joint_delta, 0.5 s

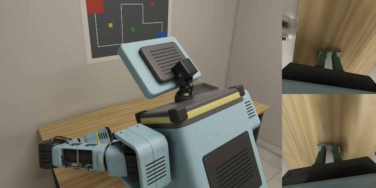R joints 83 44 -78 136 -140 93 168, 413 -146 45, 42 5 -90, -90 -11 -43, 20. L joints 107 43 -105 140 45 -89 17, 386 166 45, 41 4 -91, 90 11 41, 20. Torso joints 409. Base. Camera -377 532 779, 76 -52 -39, -57 -82 -2

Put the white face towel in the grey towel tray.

R542517516470628485402507 L533543517484611552370508 B500500500
